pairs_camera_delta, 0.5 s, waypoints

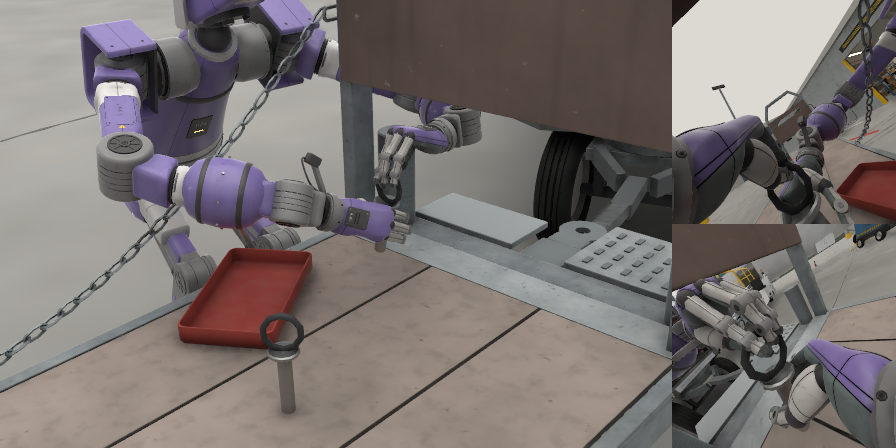R 94 -10 1498, 36 7 93, 90 23 -37, 38, tips 15 21 124, 21 73 125, 4 73 125, -12 74 122. L 82 -80 1441, -50 84 -22, 48 48 73, 0, tips 15 -41 124, 22 -49 125, 4 -48 125, -13 -47 121. Camera 1280, -5 -91 -42

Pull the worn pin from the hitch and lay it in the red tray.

R: position x=+1 y=+0 z=+4 rotation rx=+0.0 ry=+0.1 rz=+0.0 grip=-14 thumb thumb_x=+0 thumb_y=+6 thumb_z=+0 index index_x=+0 index_y=-7 index_z=+0 middle middle_x=+0 middle_y=-6 middle_z=-1 ring ring_x=+0 ring_y=-8 ring_z=+0 | L: position x=+0 y=-1 z=+0 rotation rx=+0.1 ry=+0.0 rz=+0.0 grip=+1 thumb thumb_x=+2 thumb_y=-12 thumb_z=-4 index index_x=-1 index_y=+7 index_z=-3 middle middle_x=+0 middle_y=+2 middle_z=-1 ring ring_x=+0 ring_y=+1 ring_z=+0
